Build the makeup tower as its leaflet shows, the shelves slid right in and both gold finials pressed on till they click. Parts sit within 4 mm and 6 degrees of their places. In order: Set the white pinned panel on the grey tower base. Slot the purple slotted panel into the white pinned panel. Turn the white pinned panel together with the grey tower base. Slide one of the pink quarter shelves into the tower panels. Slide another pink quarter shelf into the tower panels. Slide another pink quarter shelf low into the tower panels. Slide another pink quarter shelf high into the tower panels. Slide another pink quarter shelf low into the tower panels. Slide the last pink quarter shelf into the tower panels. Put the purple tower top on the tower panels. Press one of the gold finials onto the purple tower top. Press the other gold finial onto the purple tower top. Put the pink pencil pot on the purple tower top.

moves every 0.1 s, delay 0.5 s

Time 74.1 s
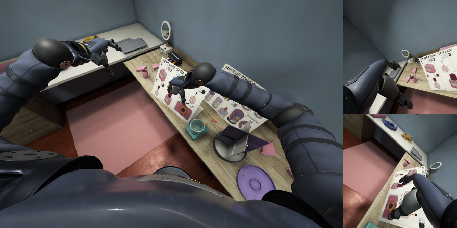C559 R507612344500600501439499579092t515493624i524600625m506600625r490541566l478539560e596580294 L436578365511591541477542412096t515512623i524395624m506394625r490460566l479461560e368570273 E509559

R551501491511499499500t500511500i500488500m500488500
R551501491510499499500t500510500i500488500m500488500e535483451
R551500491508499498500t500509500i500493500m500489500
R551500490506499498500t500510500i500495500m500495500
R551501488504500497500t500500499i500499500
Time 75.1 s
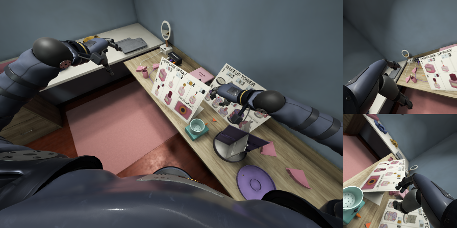C559 R560612336503593536436475572029t515525625i524568625m506569626r490541566l478539560e633569247 L436578365511591541477542412096t515512623i524395624m506394625r490460566l479461560e368570273 E509559

R550500485496500496500t499497501m500501501l500500501
R549500483495500498500r500500502
R548500482495500499500
R548500482494499500500t500499500m500501500
R548500481492499502500
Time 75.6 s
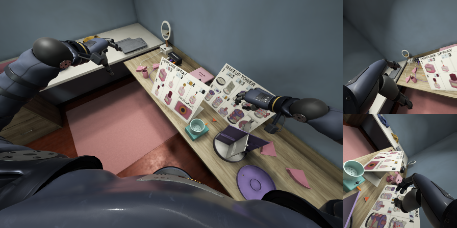C559 R591612328512593535433482572018t515532624i523564625m506564624r490540565l479539559e637555227 L436578365511591541477542412096t515512623i524395624m506394625r490460566l479461560e368570273 E509559

R548500479490499503500
R548499478489499504500
R546500478489499505500
R545506479489499506500
R543515480490499505500
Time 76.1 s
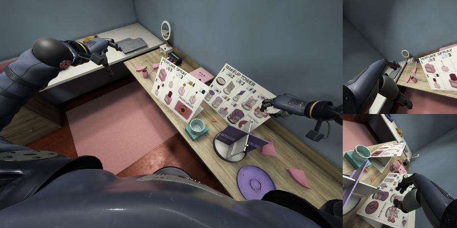C559 R615612319512596525433489573024t515528624i524567625m506566625r490541566l478539560e636547215 L436578365511591541477542412096t515512623i524395624m506394625r490460566l479461560e368570274 E509559

R534529484492499504500
R523541489494499502500
R512549494496500501500
R505551498
R501552499
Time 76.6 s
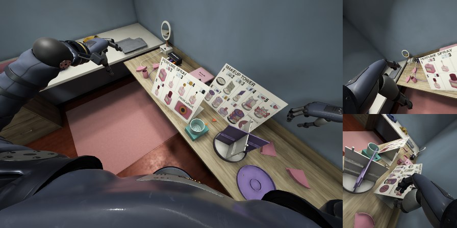C559 R640615306502600506432497573024t515528624i524567625m506567625r490541566l478539560e636547215 L436577365511591541477542412096t515512623i524395624m506394625r490460566l479461560e368570274 E509559

R500552500500500499500
R499551500e498522519
R499549500e497522521
R500545500
R500541500
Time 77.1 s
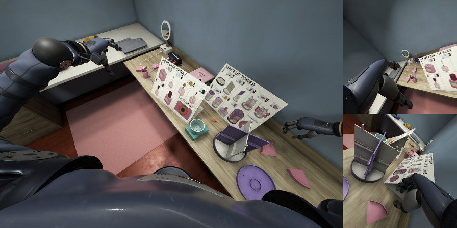C559 R647641303499600500432499573024t515528624i524567625m506567625r490541566l478539560e637556225 L436578365511591541477542412096t515512623i524395624m506394625r490460566l479461560e368570273 E509559

R500532500
R500522500e494520506
R500511499
hold
hold
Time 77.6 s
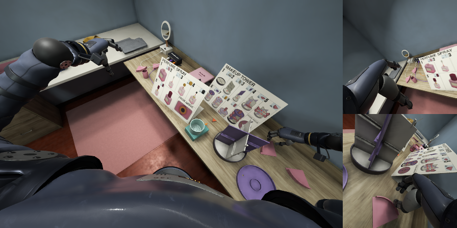C559 R647667303499600500432500573024t515528624i524567625m506567625r490541566l478539560e635570235 L436578365511591541477542412096t515512623i524395624m506394625r490460566l479461560e368570273 E509559

hold
hold
hold
R500500500
hold
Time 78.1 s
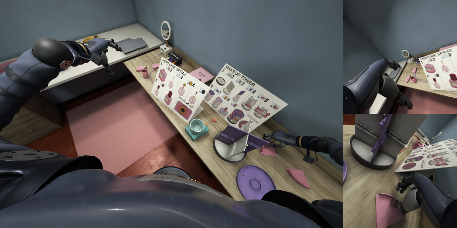C559 R647673303500600500432500573024t515528624i524567625m506567625r490541566l478539560e633575237 L436578365511591541477542412096t515512623i524395624m506394625r490460566l479461560e368570273 E509559

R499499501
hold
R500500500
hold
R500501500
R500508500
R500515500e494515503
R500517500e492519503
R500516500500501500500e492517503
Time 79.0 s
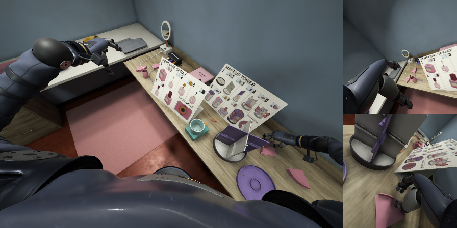C559 R647673303500600500432500573024t515528624i524567625m506567625r490541566l478539560e633575237 L436578365511591541477542412096t515512623i524395624m506394625r490460566l479461560e368571273 E509559

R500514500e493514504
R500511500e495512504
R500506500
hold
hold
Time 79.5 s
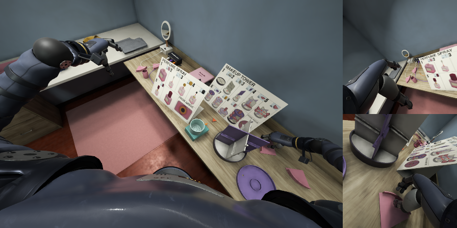C559 R647680303500600500432500574024t515528624i524567625m506567625r490541566l478539560e630582239 L436578365511591541477542412096t515512623i524395624m506394625r490460566l479461560e368571273 E509559

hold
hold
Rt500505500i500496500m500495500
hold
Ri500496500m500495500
